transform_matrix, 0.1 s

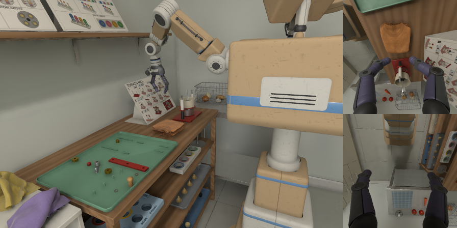R 283 15 329, 0 0 -100, 0 100 0, 126, tips 0 -74 146, 0 74 147. L 139 651 251, 14 -4 -99, 15 99 -2, 42, tips 0 29 146, 0 -29 146. Base. Camera -885 27 518, 83 46 -33, 47 -88 -5
right matrix: -1.000 0.000 -0.003 0.283 0.000 1.000 -0.001 0.015 0.003 -0.001 -1.000 0.329; gripper: 0.126; thumb: 0.000 -0.074 0.146; index: 0.000 0.074 0.147
left matrix: -0.978 0.152 0.140 0.139 0.148 0.988 -0.038 0.651 -0.144 -0.017 -0.989 0.251; gripper: 0.042; thumb: 0.000 0.029 0.146; index: 0.000 -0.029 0.146
base: 0.000 0.000 0.000

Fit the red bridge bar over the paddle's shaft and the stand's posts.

right matrix: -1.000 0.000 -0.002 0.283 0.000 1.000 -0.002 0.015 0.002 -0.002 -1.000 0.329
left matrix: -0.927 0.354 0.122 0.083 0.348 0.935 -0.064 0.650 -0.137 -0.017 -0.990 0.238; thumb: 0.000 0.030 0.146
